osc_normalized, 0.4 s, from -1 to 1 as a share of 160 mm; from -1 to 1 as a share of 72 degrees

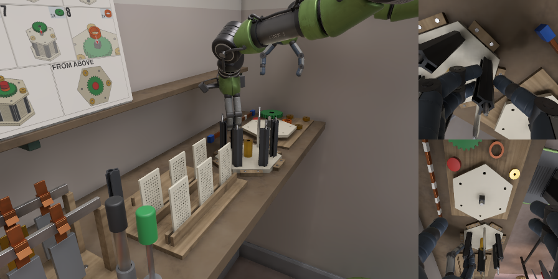R 514 -157 202, -6 21 -98, -96 -28 0, 100, tips 0 -59 145, 12 58 147, -12 57 146. L 548 95 86, -6 -3 -100, 66 -75 -2, 14, tips 0 15 145, 12 -16 146, -12 -16 146. Base. Camera 134 777 351, 55 -75 -36, -81 -58 -3

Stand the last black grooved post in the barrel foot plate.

[0.000, 0.000, 0.000, 0.000, 0.000, 0.000, -0.58, 0.000, 0.000, 0.000, 0.000, 0.000, 0.000, 0.000, 0.000, 0.000, 0.001, -0.002, 0.227, 0.000, 0.000, 0.000, 0.49, 0.000, 0.048, 0.000, 0.000, -0.038, -0.001, 0.000, -0.034, 0.000, 0.000, 0.000, 0.000]
